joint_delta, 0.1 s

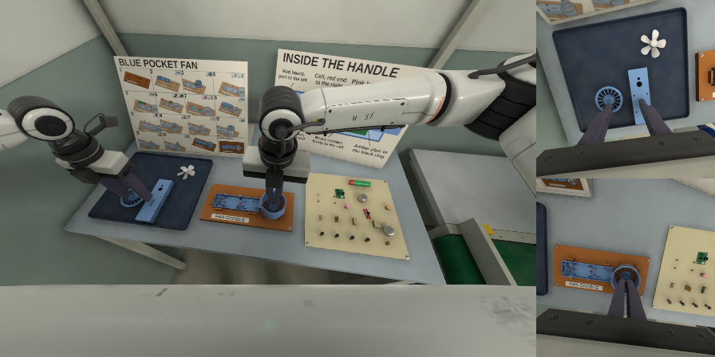R joints 92 18 -97 108 -91 83 -82, 372 -15 74, 1 1 -100, -14 -99 -1, 6. L joints 100 75 -112 110 88 -77 26, 400 383 45, 0 0 -100, -15 -99 0, 62. Torso joints 342. Base. Head 0 55. Camera 142 0 495, 57 0 -82, 0 -100 0

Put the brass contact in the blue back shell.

R513624478598497493473502 L500499499500499500501500 B500500500
